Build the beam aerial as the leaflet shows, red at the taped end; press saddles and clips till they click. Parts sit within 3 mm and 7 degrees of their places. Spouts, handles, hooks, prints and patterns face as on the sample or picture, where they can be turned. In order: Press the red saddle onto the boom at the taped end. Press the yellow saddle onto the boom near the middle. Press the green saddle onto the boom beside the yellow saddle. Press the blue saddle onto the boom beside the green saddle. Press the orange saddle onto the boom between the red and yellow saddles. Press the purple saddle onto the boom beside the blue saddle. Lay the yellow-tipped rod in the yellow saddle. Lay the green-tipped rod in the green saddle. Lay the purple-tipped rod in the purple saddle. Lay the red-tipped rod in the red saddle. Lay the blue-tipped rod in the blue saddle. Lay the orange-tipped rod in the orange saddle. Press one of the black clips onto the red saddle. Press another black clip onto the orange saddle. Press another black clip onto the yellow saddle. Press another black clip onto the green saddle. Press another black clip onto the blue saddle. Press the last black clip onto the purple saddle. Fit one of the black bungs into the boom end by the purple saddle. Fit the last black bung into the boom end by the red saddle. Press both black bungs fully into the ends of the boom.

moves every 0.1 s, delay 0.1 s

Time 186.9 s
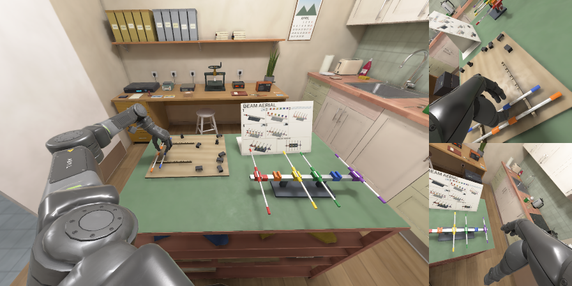C538 R594505295500600500561500579096t515488623i521606624m504606625r487607622l472604602e609504220 L427619398486599500401486497022t515472625i524435625m506435626r490460566l478461560e404559325 E538536

hold
hold
L501507499500501500500
L501515499
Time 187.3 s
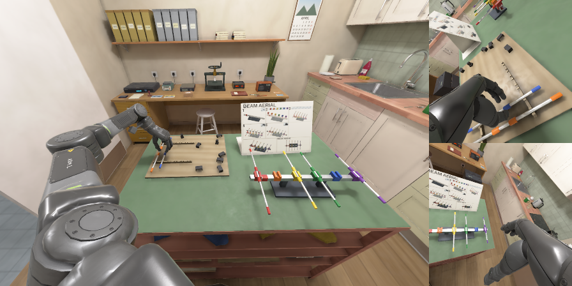C538 R594505295500600500561500579096t515488623i521606624m504606625r487607622l472604602e609504220 L428621398486599500401486497022t515472625i524435625m506435626r490460566l478461560e404559325 E538536

L501519499
L500516499
L500510499
L501504499
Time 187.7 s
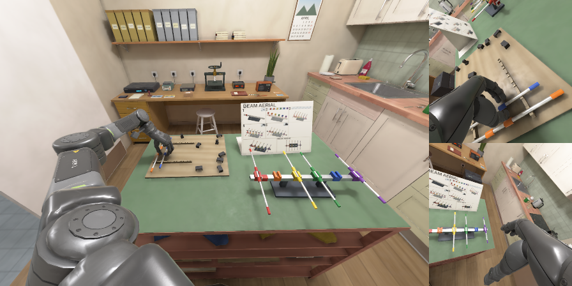C538 R594505295500600500561500579096t515488623i521606624m504606625r487607622l472604602e609504220 L427627397486599499401486498022t515472625i524435625m506435626r490460566l478461560e405561326 E538536

L501500499
Lt500496500i500503500m500504500
Lt500493500i500505500m500506500
L500499499i500506500m500506500
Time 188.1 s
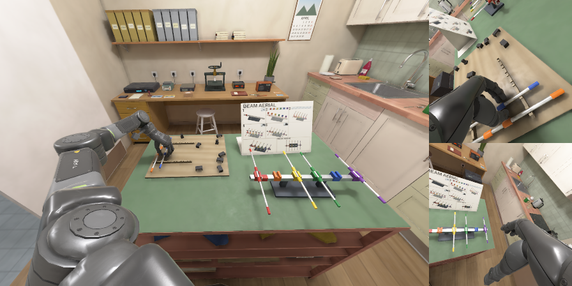C538 R594505295500600500561500579096t515488623i521606624m504606625r487607622l472604602e609504220 L428627398486599500401486498015t515468625i524438626m506438626r490460566l478461560e405561326 E538536

Lt500494500i500506500m500506500
Lt500494500i500506500m500506500
Lt500499499i500506500m500501499
Lt500495498i499502499m500503498
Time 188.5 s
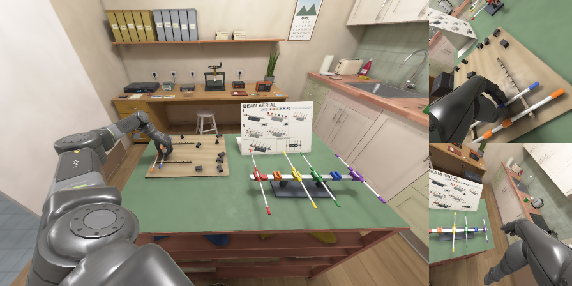C538 R594505295500600500561500579096t515488623i521606624m504606625r487607622l472604602e609505220 L428627398486599500401486498008t515466626i525444626m507442627r490460566l478461560e405561326 E538536

L500500499t501488496i499503498m499506497r500500499l500499499
Lt502482494i498506497m499509496r500500497l501500497
Lt502479493i498509497m499511496l501500497
Lr500500497l501499497
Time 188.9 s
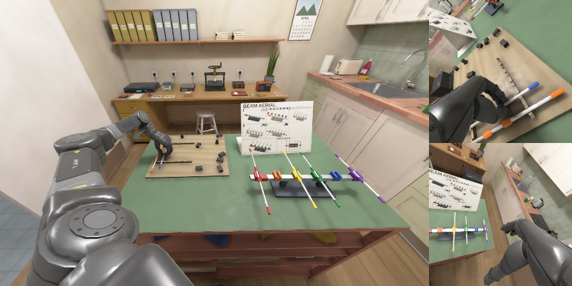C538 R593505295500600500561500579096t515488623i521606624m504606625r487607622l472604602e609504220 L427627398486599500401486498006t515464625i524444626m506442626r490460563l479461557e405561326 E538536

Lr500500497l501499497
L501495499m499511495r500500497
L501487499r500500497l500500498
L501474499
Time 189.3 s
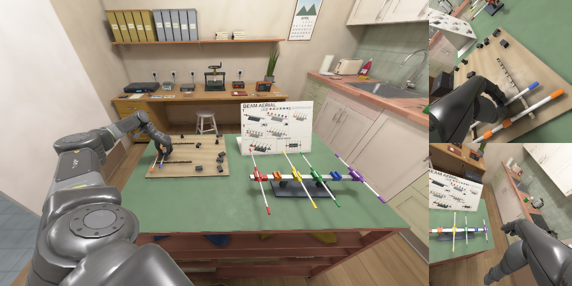C538 R593505295500600500561500579096t515488623i521606624m504606625r487607622l472604602e609504220 L428624397486599500401486498005t515464625i524444626m506442626r490460559l479460554e405561326 E538536

L501461499498500500500r500499497l500500498
L506451497495499498500
L513447495491499497500
L524450491492500496500r499499499l500499499
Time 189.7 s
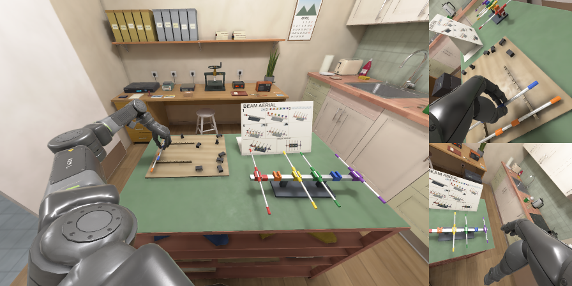C538 R594505295500600500561500579096t515488623i521606624m504606625r487607622l472604602e610505220 L430608397489599493401488497005t515464625i524444626m506442626r491459557l479460552e406558327 E538536

L536458487496501496500
L545469481500501497500
L550480478501501496500r500499499l500499499
L553490477501501496500
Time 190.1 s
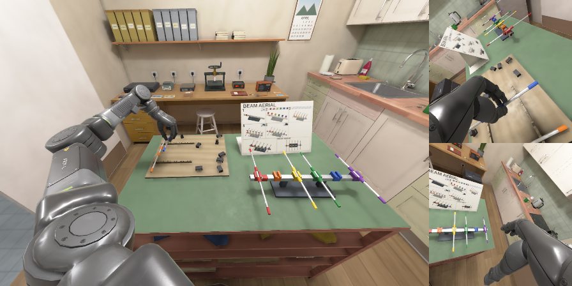C538 R594505295500600500561500579096t515488623i521606624m504606625r487607622l472604602e609505220 L448595389494599491400494499005t515464625i524444626m506442626r490458556l478458551e404556326 E538536

L555495477501501496500
L556498477502501496500
L556499477502501495500
L556499477502501495500e504501504
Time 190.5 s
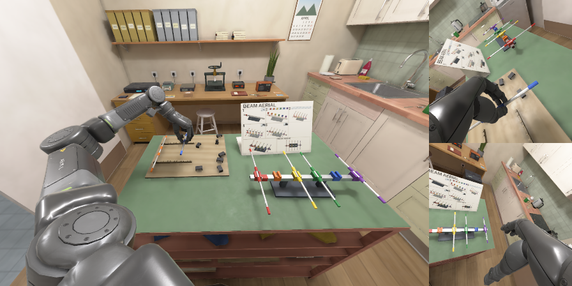C538 R593505295500600500561500579096t515488623i521606624m504606625r487607622l472604602e609504220 L468595382498600494400498501005t515464625i524444626m506442626r490458556l478458551e403556325 E538536

L555499477501501495500e508502507
L555499477502501496500
L555499477502501496500
L556499477502501496500
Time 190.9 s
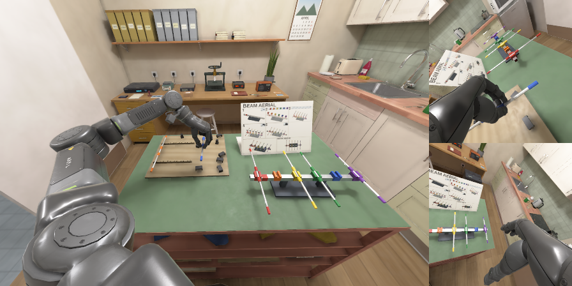C538 R593505295500600500561500579096t515488623i521606624m504606625r487607622l472604602e609504220 L492595373504600496400504502005t515464625i524444626m506442626r490458556l478458551e408558328 E538536

L556499477501501495500
L556499478502501496500
L555498479502501496500
L556498479502501496500e530508516
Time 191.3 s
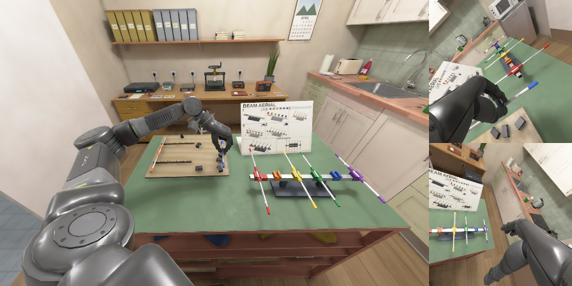C538 R593505295500600500561500579096t515488623i521606624m504606625r487607622l472604602e609504220 L512595366508600498400509504005t515464625i524444626m506442626r490458556l478458551e417562335 E538536

L556499480502500496500e534506516
L557499481502501496500
L557498483502501495500
L557499484502501495500
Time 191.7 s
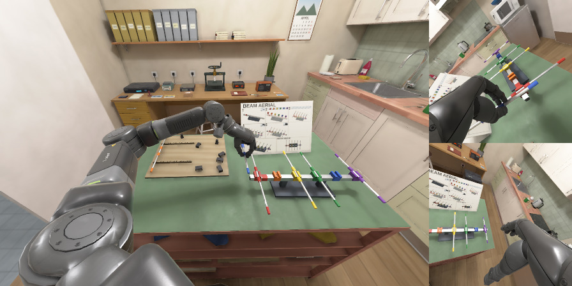C538 R593505295500600500561500579096t515488623i521606624m504606625r487607622l472604602e609504220 L535595359514599500401514505005t515464625i524444626m506442626r490458556l478458551e432566341 E538536

L557499484502501496500
L557499484503501496500
L557498484503500496500e547503506
L556498484502500496500e547500504
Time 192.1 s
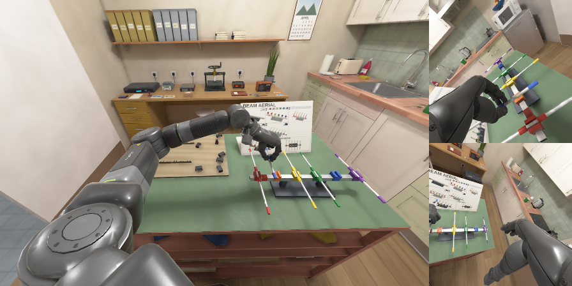C538 R593505295500600500561500579096t515488623i521606624m504606625r487607622l472604602e609504220 L557595353519598502402519507005t515464625i524444626m506442626r490458556l478458551e450568344 E538536

L557498485502501496500
L557499485502501496500
L557499485503501495500t501481493i498509496r500499500
L557499485503501495500
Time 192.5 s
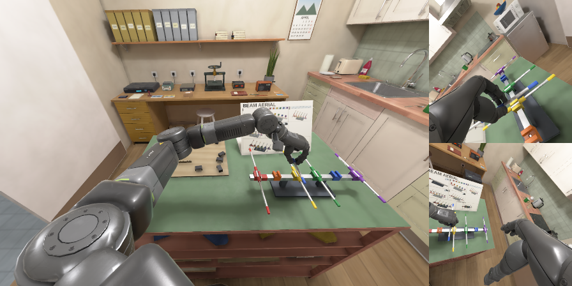C538 R593505295500600500561500579096t515488623i521606624m504606625r487607622l472604602e608504220 L580594348524597504403523508005t514464625i524444626m506442626r490458556l478458551e470569344 E538536

L557499485503501496500
L556499485502501496500
L556501485502501496500
L554506486505500495500e547499478
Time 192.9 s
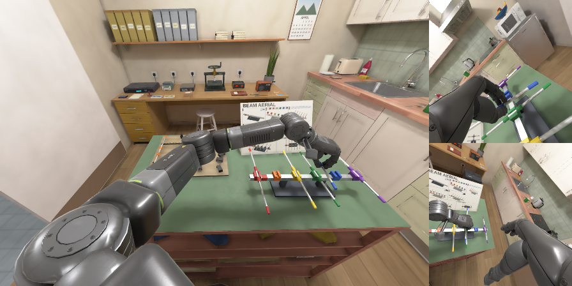C538 R593505295500600500561500579096t515488623i521606624m504606625r487607622l472604602e608504220 L606595342529595507405528511005t514464625i524444625m506442626r490457556l478458551e490569338 E538536

L550512487509498495500e541500477
L539518489511497495500e531503480
L526521491510498496500
L513519496506499497500
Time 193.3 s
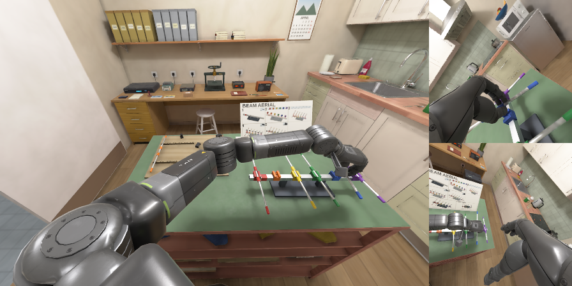C538 R593505295500600500561500579096t515488623i521606624m504606625r487607622l472604602e608504220 L620601339533592519406532512005t514464625i524444625m506442626r490457556l478458551e503570330 E538536

L504515499503499498500
L500510500
L499505501
hold
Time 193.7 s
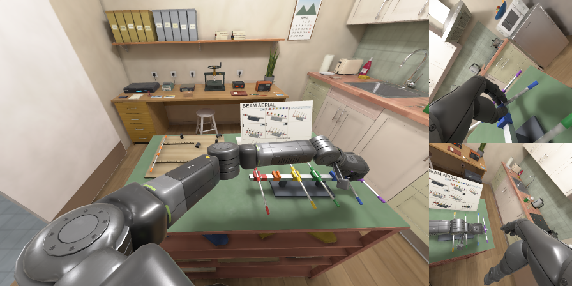C538 R593505295500600500561500579096t515488623i521606624m504606625r487607622l472604602e608504220 L622606339535591521406533512005t514464625i524444625m506442626r490457556l478458551e505573328 E538536

hold
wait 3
L497499500
L496499500
hold
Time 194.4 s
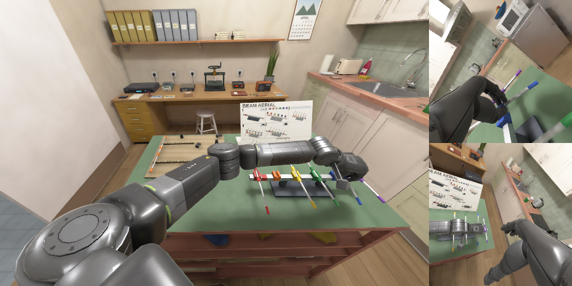C538 R593505295500600500561500579096t515488623i521606624m504606625r487607622l472604602e608504220 L621606339535591521406533512005t514464625i524444625m506442626r490457556l478458551e504573329 E538536

hold
hold
L499503500498498500500
L499507500497497500500
L498510500497497499500
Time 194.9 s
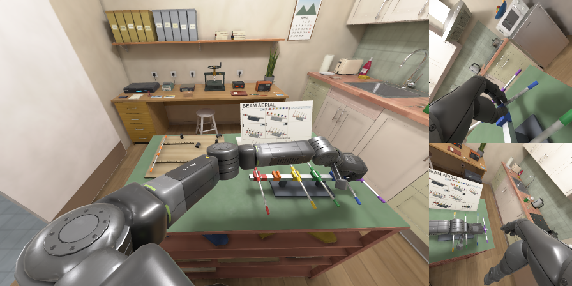C538 R593505295500600500561500579096t515488623i521606624m504606625r487607622l472604602e608504220 L621608339534592520406533510005t514464625i524444625m506442626r490457556l478458551e504574329 E538536

L498510500
L498507500
L499503500
L499500501498500500500
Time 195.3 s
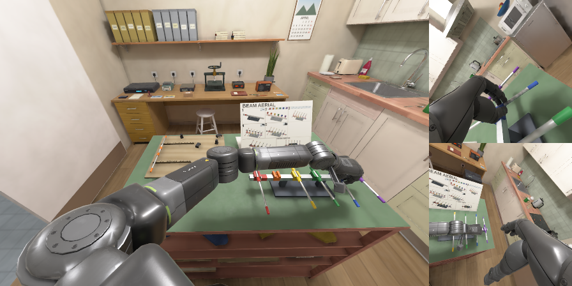C538 R593505295500600500561500579096t515488623i521606624m504606625r487607622l472604602e608504220 L621611339535592519406534508005t514464625i524444625m506442626r490457556l478458551e504576328 E538536

L499498502496500500500
L499498503492500500500
L499497503489500500500
L498498503488500500500
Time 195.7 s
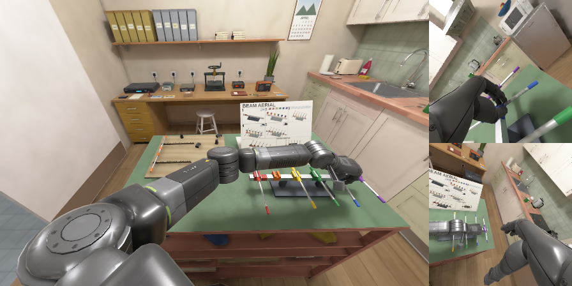C538 R593505295500600500561500579096t515488623i521606624m504606625r487607622l472604602e608504220 L621611339535593512406534505005t514464625i524444625m506442626r490457556l478458551e505576328 E538536

L498498502489500500500
L499499501493500500500
hold
hold
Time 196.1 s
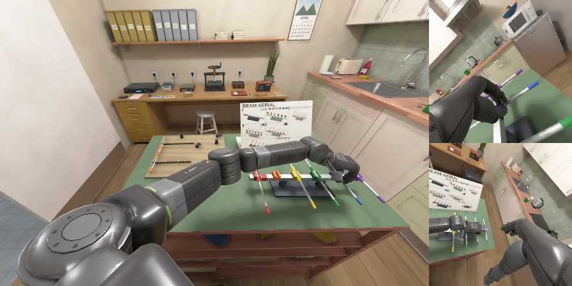C538 R593505295500600500561500579096t515488623i521606624m504606625r487607622l472604602e608504220 L621611340535594500406535501005t514464625i524444625m506442626r490457556l478458551e506576327 E538536

hold
Lt500490497i499504498m500506497
L498498500t500501500i500501500m500501500
Li500499500m500499500
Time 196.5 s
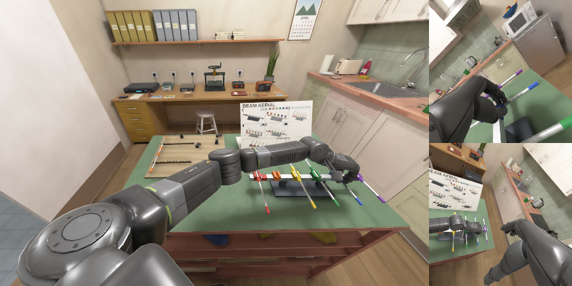C538 R593505295500600500561500579096t515488623i521606624m504606625r487607622l472604602e608504220 L621611340534594500406534501007t514465625i524444625m506442626r490457556l478458551e506576327 E538536

Lt500501500i500498500m500498500
Lt500501500i500498500m500498500
Lt500502500i500497500m500497500
Lt500508499i500492500m500493499r500501504l501502502
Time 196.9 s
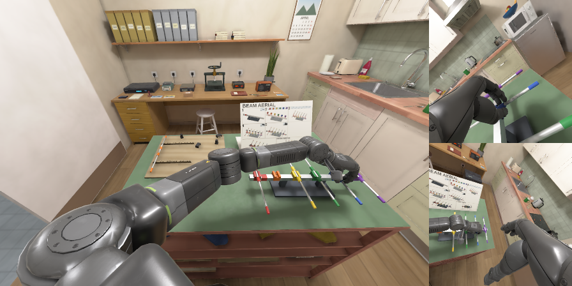C538 R593505295500600500561500579096t515488623i521606624m504606625r487607622l472604602e608504220 L621611340534594500406534501013t514467625i524440625m506438627r490457556l478458551e505576327 E538536

Lt501507499l501503503
Lm500496499r500502506l500502505
Lt500501500m500499500r500500504
Lr500499503
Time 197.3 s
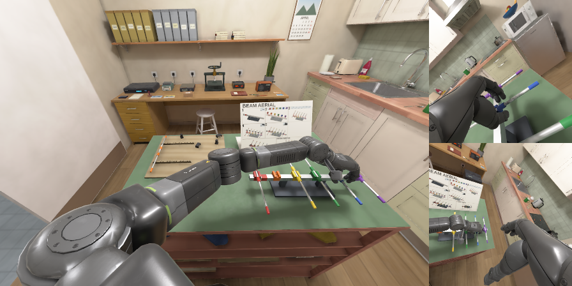C538 R593505295500600500561500579096t515488623i521606624m504606625r487607622l472604602e608504220 L621611340534594500406534501025t515473624i524434625m506433625r490459562l478461556e505576327 E538536

L499498499r500500502l501500502
L498492500
L495484501r500501501l500500502
L485475505500500501500r500501501l500500502
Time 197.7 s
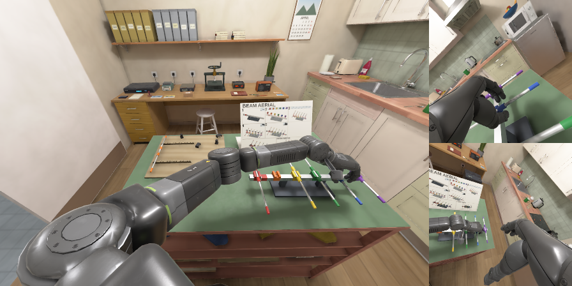C538 R593505295500600500561500579096t515488623i521606624m504606625r487607622l472604602e608504220 L620607340534594501406534501024t515473624i524434625m506433626r490459564l479461558e505575328 E538536

L473473510500500502500r500501501e477487520
L459476516500499503500r500501501
L450484520499499503500r500500501
L444493521499500504500
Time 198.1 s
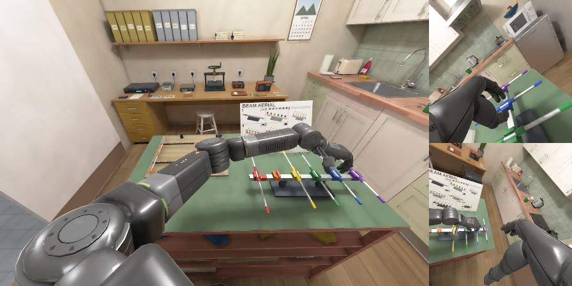C538 R593505295500600500561500579096t515488623i521606624m504606625r487607622l472604602e608504220 L607600345531595501405531500024t515473624i524434625m506433626r490460565l479461559e492572336 E538536

L443498522499500504500
L443501522500500504500
L443501522500500504500e452498513
L443502521500500505500
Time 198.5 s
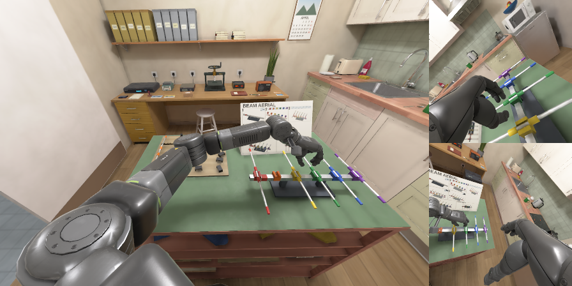C538 R593505295500600500561500579096t515488623i521606624m504606625r487607622l472604602e608504220 L585600354527596501404527500024t515473624i524434625m506433626r490460566l479461559e473572342 E538536

L444502521499500505500
L444502522499500505500
L444502522499500504500
L444501522500500504500
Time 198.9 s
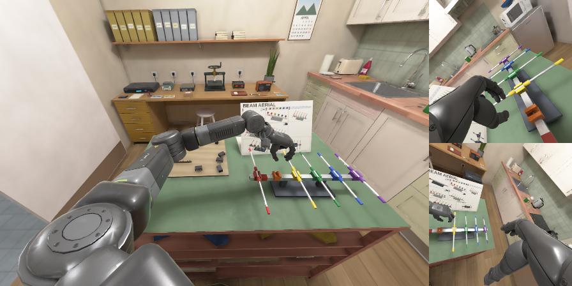C538 R593505295500600500561500579096t515488623i521606624m504606625r487607622l472604602e608504220 L563601362521598500402521499024t515473624i524434625m506433626r490460566l479461559e455571344 E538536

L444502521500500504500e458494497
L444501521500500504500
L444502520500500505500
L444502519500500505500
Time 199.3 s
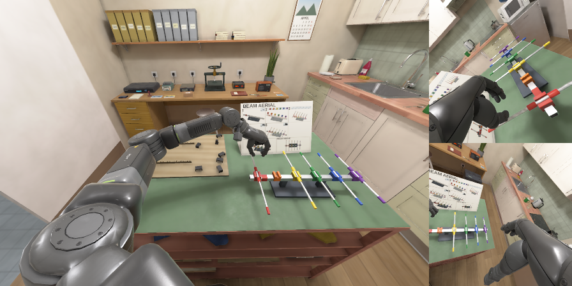C538 R593505295500600500561500579096t515488623i521606624m504606625r487607622l472604602e609504220 L540602371516599500401516499024t515473624i524434625m506433626r490460566l479461559e439570342 E538536

L444501518500500504500
L443501517500500504500
L443501515500500504500
L442501514500500505500
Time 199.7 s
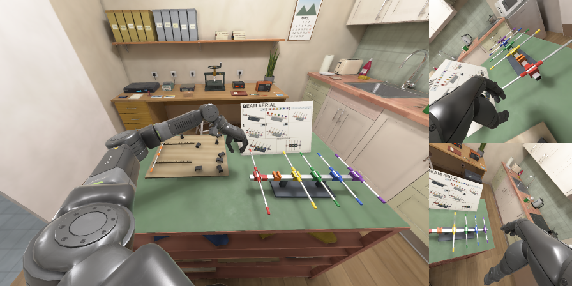C538 R593505295500600500561500579096t515488623i521606624m504606625r487607622l472604602e609504220 L517603378510599500401510499024t515473624i524434625m506433626r490460566l479461559e425567338 E538536

L443501512499500504500
L443501512499499504500e471487486
L442501511500499504500
L442501510500500505500
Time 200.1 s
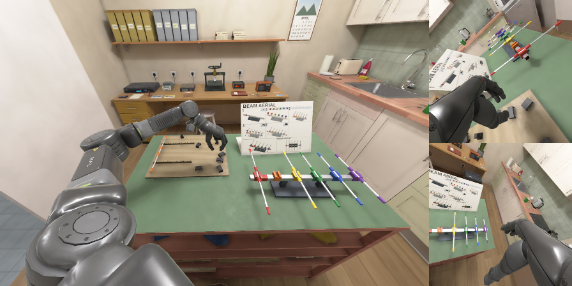C538 R593505295500600500561500579096t515488623i521606624m504606625r487607622l472604602e609504220 L494604383505600500400505498024t515473624i524434625m506433626r490460566l479461559e413563332 E538536

L441501510500500505500
L442501511500500504500
L442501511500500504500
L443502510500500505500
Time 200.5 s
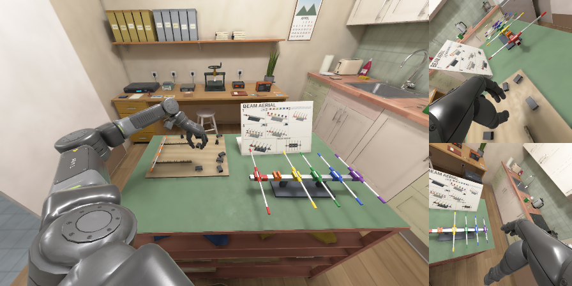C538 R593505295500600500561500579096t515488623i521606624m504606625r487607622l472604602e609504220 L468605388499600500400499498024t515473624i524434625m506433626r490460566l479461559e405559326 E538536

L442501510500500505500
L442501511500499504500
L442501511500499504500
L443503511500500504500
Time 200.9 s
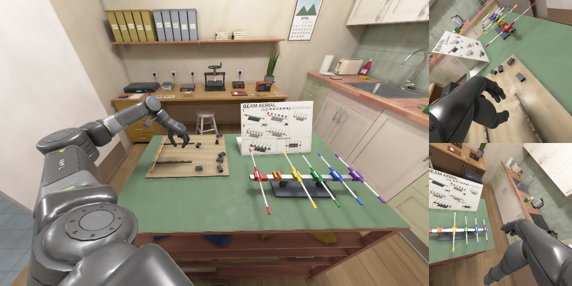C538 R593505295500600500561500579096t515488623i521606624m504606625r487607622l472604602e609505220 L445606393494600500400494497024t515473624i524434625m506433626r490460566l479461559e401556323 E538536

L442505511500500505500
L446509510500500505500
L451514509500500505500
L463519506
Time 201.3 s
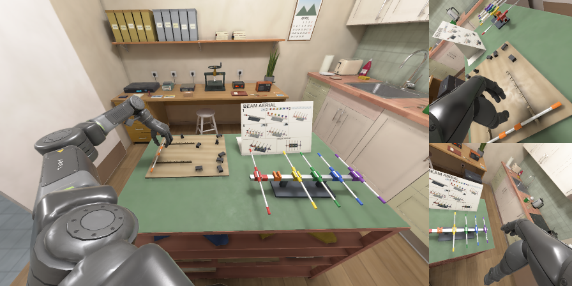C538 R594505295500600500561500579096t515488623i521606624m504606625r487607622l472604602e610505220 L425610396489599500401489498024t515473624i524434625m506433626r490460566l479461559e402557324 E538536

L476520504500500503500
L488518502
L495513500
L499507499
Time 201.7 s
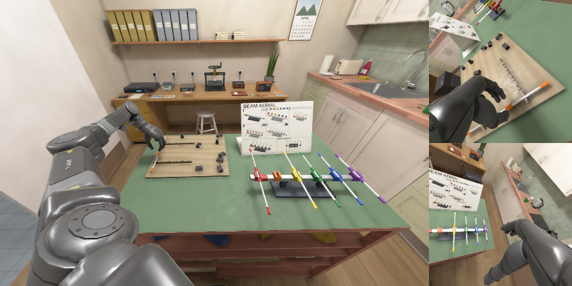C538 R594505295500600500561500579096t515488623i521606624m504606625r487607622l472604602e610505220 L418618398486599499401486498024t515473624i524434625m506433626r490460566l479461559e404560325 E538536

L500503499
hold
hold
L501499499
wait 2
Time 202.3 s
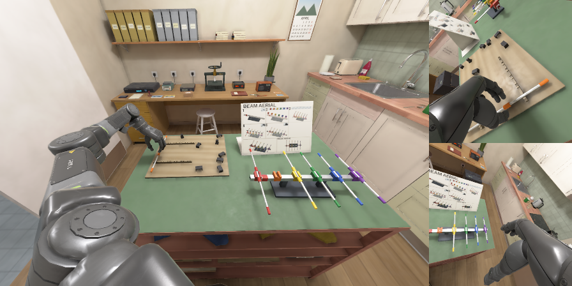C538 R594505295500600500561500579096t515488623i521606624m504606625r487607622l472604602e609505220 L418619398486599499401486498024t515473624i524434625m506433626r490460566l479461559e404560325 E538536

hold
hold
L502498498
L503498498
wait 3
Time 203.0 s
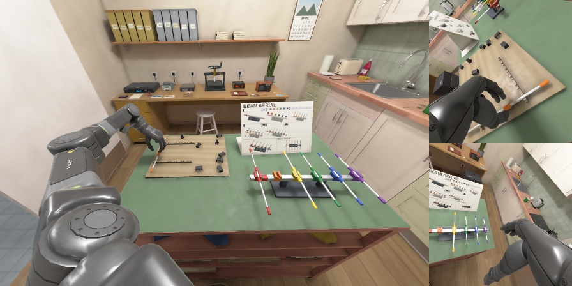C538 R594505295500600500561500579096t515488623i521606624m504606625r487607622l472604602e609505220 L419619397486599499401486498024t515473624i524434625m506433626r490460566l479461559e404560325 E538536

L501508499
L501516499501499500500
L501520498
L500517499
